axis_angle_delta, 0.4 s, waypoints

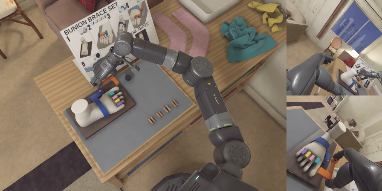R 657 -299 108, 15 -7 -99, 40 92 -1, 73, tips 16 5 125, 24 94 128, 6 92 125, -10 43 56, -22 42 51. L 527 227 238, 11 -97 -21, -99 -12 2, 96, tips 15 12 123, 21 -106 124, 4 -106 125, -13 -107 122, -28 -104 102. Base. Camera 277 48 1019, 20 -36 -91, -87 -49 0

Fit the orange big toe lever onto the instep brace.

right position: 1.2 0.8 -1.5; rotation: 0.04 -0.14 -0.99 2.5; gripper: 5.8; thumb: 0.0 1.9 -0.1; index: 0.0 -0.3 0.1; middle: 0.0 -1.6 -0.2; ring: 0.0 0.0 0.0; little: 0.1 0.0 0.0
left position: 0.0 0.0 0.0
base: 0.0 0.0 0.0
